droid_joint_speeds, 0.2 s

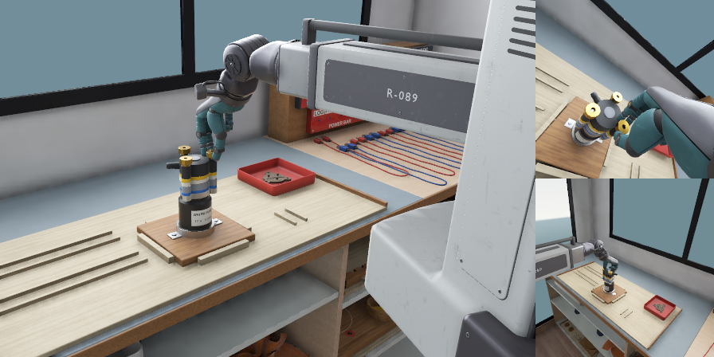R joints -28 89 49 -10 -54 17, 618 290 199, -2 0 -100, 97 25 -2, 16, tips 15 32 121, 24 62 122, 6 64 123, -8 28 66, -17 30 58. Torso joints 710. Base. Camera -399 533 572, 87 -31 -38, -32 -95 3

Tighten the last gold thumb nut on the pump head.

[-0.39, 0.00, 0.109, -1.34, -0.96, 2.72, 0.99, 0.000, 0.000, 0.000, 0.000, 0.000, 0.000, 0.000, 0.000, 0.000, 0.000, 0.001, -0.006, -0.002, 0.004, -0.006, 0.000, 0.000, 0.000, 0.00]
